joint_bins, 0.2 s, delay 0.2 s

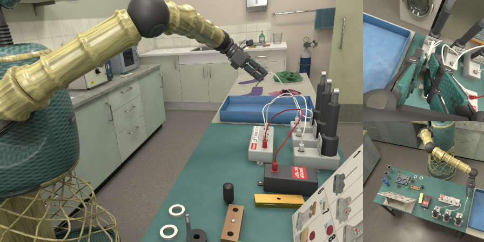R joints 117 -1 59 70 76 69 94, 980 136 265, 70 -25 -67, -33 -95 0, 13. Torso joints 519. Camera 572 -953 519, 4 93 -36, 99 -8 -9

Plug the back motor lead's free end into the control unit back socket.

130 133 114 157 91 130 163 1 128
